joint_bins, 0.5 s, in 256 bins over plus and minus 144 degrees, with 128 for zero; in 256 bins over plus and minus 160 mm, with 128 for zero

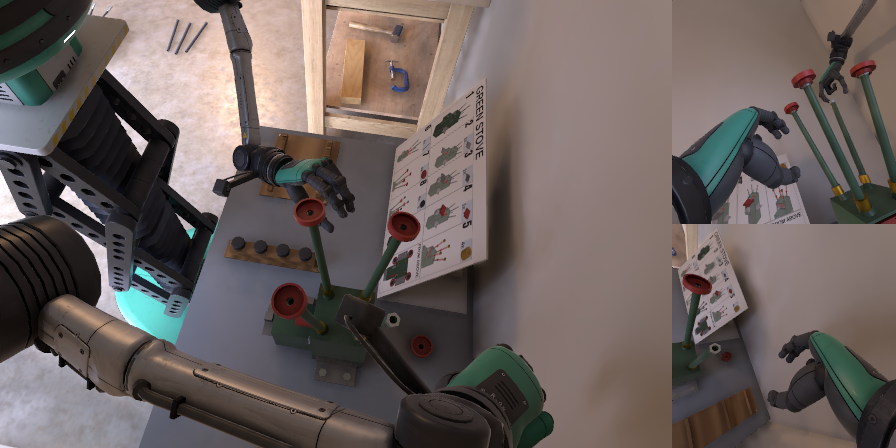R joints 65 33 -26 42 66 -78 -50, 636 -359 419, -1 0 -100, 76 65 -1, 54, tips 15 12 124, 24 81 125, 7 81 125, -9 40 66, -21 39 60. L joints 37 18 -96 73 -93 -65 154, 461 -89 272, 76 -58 -30, -38 -1 -93, 54, tips 15 -12 124, 24 -81 125, 6 -81 125, -10 -40 66, -21 -39 60. Torso joints 447. Base. Camera 511 -445 883, -7 49 -87, 99 17 2

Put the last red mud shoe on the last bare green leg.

128 127 130 128 126 127 128 143 128 128 128 128 128 128 128 128 128 128 128 128 128 128 128 128 129 128 131 129 129 126 142 128 128 128 128 128 128 128 128 128 128 128 128 128 128 128 119 128 128 128
